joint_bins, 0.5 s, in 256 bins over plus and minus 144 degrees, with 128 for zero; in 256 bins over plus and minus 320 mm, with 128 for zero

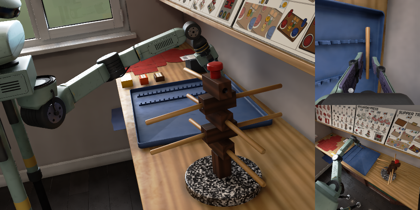R joints -46 95 76 56 94 80 87, 947 195 50, 40 -5 -91, 91 -12 41, 24. Torso joints 587. Base. Camera 384 -1121 564, 19 90 -39, 96 -26 -13

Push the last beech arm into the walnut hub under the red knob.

129 127 129 127 128 127 128 51 128 128 128 128
